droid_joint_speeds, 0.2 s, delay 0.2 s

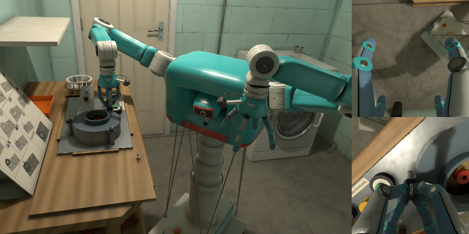R joints 113 94 -92 130 -67 86 -87, 341 -324 113, 0 -1 -100, 80 -59 0, 9, tips 0 -11 123, 12 0 123, 0 11 123, -12 0 123. L joints 105 75 -65 109 -62 105 -27, 394 262 209, 0 0 -100, 0 -100 0, 126, tips 0 73 123, 73 0 123, 0 -73 123, -73 0 123. Torso joints 339. Base. Camera 1054 435 603, -75 -46 -47, -55 83 6

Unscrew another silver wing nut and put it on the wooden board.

[0.21, -0.65, -0.12, -0.34, 0.10, -0.15, 0.73, 1.00, 0.000, 0.000, 0.000, 0.000, 0.000, 0.000, 0.000, 0.000, 0.000, 0.000, 0.000, 0.000, 0.01, -0.01, 0.00, 0.00, 0.00, 0.00, 0.01, 0.00, 0.000, 0.000, 0.000, 0.000, 0.000, 0.000, 0.000, 0.000, 0.000, 0.000, 0.000, 0.000, 0.000, 0.000, 0.000, 0.00]
